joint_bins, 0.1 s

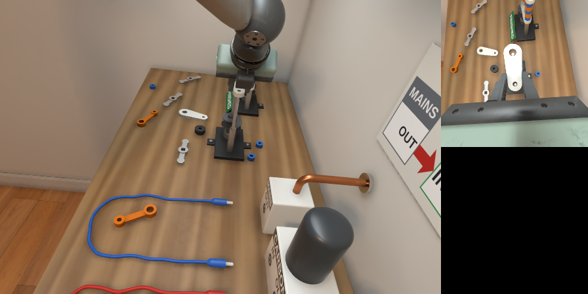R joints 7 48 -20 78 62 52 84, 726 -119 199, 46 37 -81, 64 -77 1, 26. Torso joints 585. Base. Camera 252 -438 493, 62 45 -64, 66 -75 10

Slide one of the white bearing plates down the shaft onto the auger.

129 129 129 129 129 126 126 2 128 128 128 128
